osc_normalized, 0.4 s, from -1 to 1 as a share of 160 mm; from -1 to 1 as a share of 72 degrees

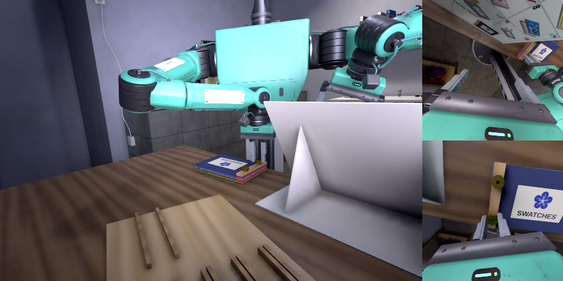R 248 -4 55, 1 0 -100, -21 -98 0, 23. L 343 218 206, -40 -23 -89, -20 -92 33, 110. Base. Camera 1034 52 312, -94 -27 -23, -26 96 -7

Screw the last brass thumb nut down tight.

[-0.001, -0.002, 0.000, 0.001, 0.002, -0.220, 0.30, 0.000, 0.000, 0.000, 0.000, 0.000, 0.000, -1.00, 0.000, 0.000, 0.000]
